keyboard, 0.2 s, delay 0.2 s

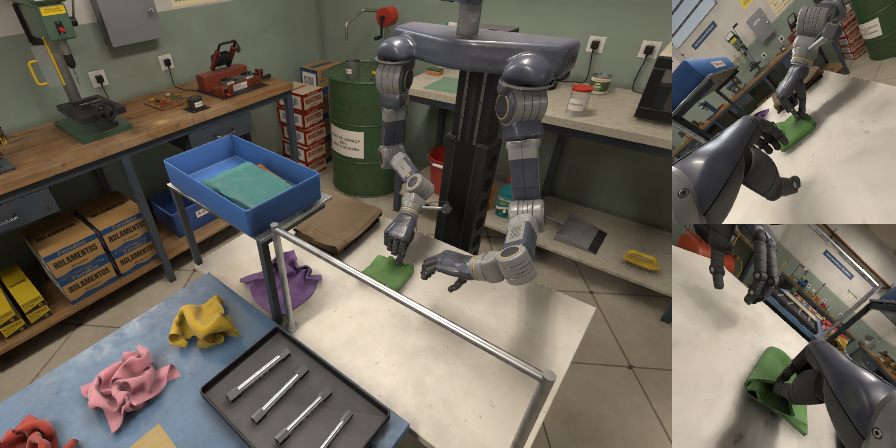R 154 800 910, -17 94 -28, -49 -33 -81, 0, tips 15 40 126, 16 54 126, 6 45 63, -10 42 56, -22 42 51. L 246 751 769, -22 95 21, 69 31 -66, 50, tips 15 -14 124, 21 -79 125, 4 -79 125, -13 -80 122, -28 -82 109. Base. Camera 845, -3 58 81, 100 5 0

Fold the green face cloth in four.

R> a5 f1 w2 q1
